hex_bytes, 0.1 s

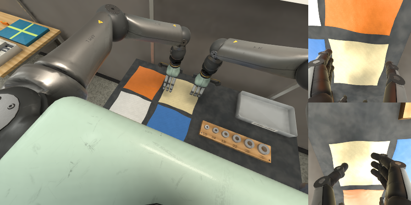R 270 623 401, 0 100 0, -38 0 -92, 56, tips 0 -38 145, 23 36 147, 0 36 147, -23 36 147. L 114 624 473, -1 100 0, 39 0 92, 126, tips 0 76 145, 23 -74 146, 0 -74 147, -23 -74 147. Base. Camera 736, 0 90 44, 100 0 0

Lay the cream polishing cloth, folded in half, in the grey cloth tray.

7FB7FF80D8008008008DA80080080080080080080080080080080080080480180D8008008000008007F08008008008008008008008008107FE800800800
